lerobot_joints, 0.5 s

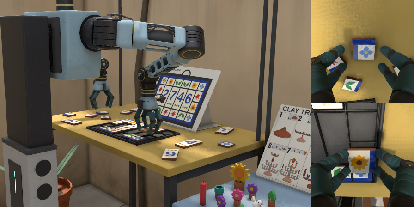R joints 86 35 -117 116 -107 65 -5, 357 -102 47, 0 0 -100, 1 -100 0, 45, tips 19 -30 131, 19 31 131, -19 30 131, -19 -31 131. L joints 51 62 -64 77 -105 77 3, 490 427 46, 0 0 -100, 98 -18 0, 61, tips 19 39 131, 19 -38 131, -19 -38 131, -19 39 131. Torso joints 792. Base. Camera -664 -1268 442, 66 73 -19, 74 -67 1
{"right_j1.pos": 86.5, "right_j2.pos": 35.1, "right_j3.pos": -117.4, "right_j4.pos": 116.4, "right_j5.pos": -107.0, "right_j6.pos": 65.1, "right_j7.pos": -5.0, "right_grip.pos": 40, "right_thumb_x.pos": 18.5, "right_thumb_y.pos": -30.3, "right_thumb_z.pos": 130.6, "right_index_x.pos": 18.6, "right_index_y.pos": 30.7, "right_index_z.pos": 130.7, "right_middle_x.pos": -18.6, "right_middle_y.pos": 30.5, "right_middle_z.pos": 130.7, "right_ring_x.pos": -18.6, "right_ring_y.pos": -30.5, "right_ring_z.pos": 130.7, "left_j1.pos": 50.7, "left_j2.pos": 61.8, "left_j3.pos": -64.0, "left_j4.pos": 77.2, "left_j5.pos": -105.4, "left_j6.pos": 76.8, "left_j7.pos": 2.8, "left_grip.pos": 55, "left_thumb_x.pos": 18.8, "left_thumb_y.pos": 38.7, "left_thumb_z.pos": 130.5, "left_index_x.pos": 18.6, "left_index_y.pos": -38.4, "left_index_z.pos": 130.9, "left_middle_x.pos": -18.6, "left_middle_y.pos": -38.4, "left_middle_z.pos": 130.9, "left_ring_x.pos": -18.6, "left_ring_y.pos": 39.3, "left_ring_z.pos": 130.9, "t1.pos": 791.8, "forward.pos": 0.0, "left.pos": 0.0, "turn_left.pos": 0.0}

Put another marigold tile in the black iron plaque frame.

{"right_j1.pos": 83.9, "right_j2.pos": 33.9, "right_j3.pos": -118.6, "right_j4.pos": 113.8, "right_j5.pos": -109.2, "right_j6.pos": 63.2, "right_j7.pos": -5.6, "right_grip.pos": 27, "right_thumb_x.pos": 18.5, "right_thumb_y.pos": -23.3, "right_thumb_z.pos": 129.6, "right_index_x.pos": 18.6, "right_index_y.pos": 17.7, "right_index_z.pos": 128.7, "right_middle_x.pos": -18.6, "right_middle_y.pos": 18.5, "right_middle_z.pos": 128.7, "right_ring_x.pos": -18.6, "right_ring_y.pos": -18.5, "right_ring_z.pos": 128.7, "left_j1.pos": 49.6, "left_j2.pos": 59.1, "left_j3.pos": -64.7, "left_j4.pos": 72.7, "left_j5.pos": -106.2, "left_j6.pos": 74.2, "left_j7.pos": 1.0, "left_grip.pos": 55, "left_thumb_x.pos": 18.8, "left_thumb_y.pos": 38.9, "left_thumb_z.pos": 130.5, "left_index_x.pos": 18.6, "left_index_y.pos": -38.7, "left_index_z.pos": 130.9, "left_middle_x.pos": -18.6, "left_middle_y.pos": -38.4, "left_middle_z.pos": 130.9, "left_ring_x.pos": -18.6, "left_ring_y.pos": 38.9, "left_ring_z.pos": 130.9, "t1.pos": 791.8, "forward.pos": -0.2, "left.pos": -0.2, "turn_left.pos": 0.0}
